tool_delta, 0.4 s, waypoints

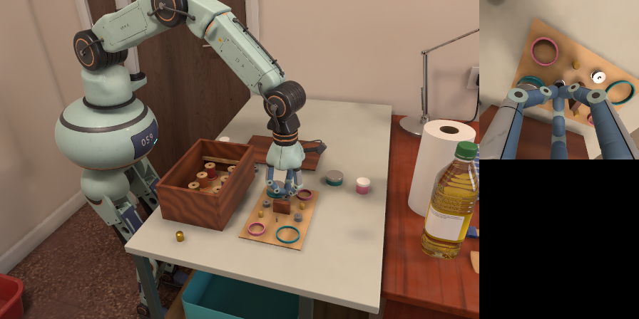R 82 580 786, 1 100 0, -39 0 -92, 0, tips 0 -9 143, 6 3 142, -6 3 142. Base. Camera 1426, -3 52 85, 100 7 0

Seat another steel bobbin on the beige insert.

R500500505t500500503i501501503m500501502 B500500500
